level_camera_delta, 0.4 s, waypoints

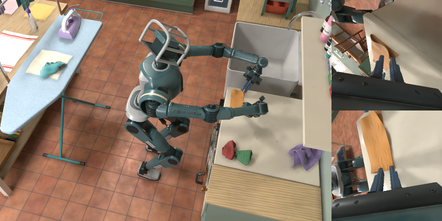R 481 1576 1226, -29 80 53, 87 45 -21, 16. L 515 1576 1396, -52 68 -52, 84 50 -19, 16. Base. Camera 2458, 0 79 61, 100 0 0

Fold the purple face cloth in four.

R512444478500500500500 L523446523500500500500 B501499500
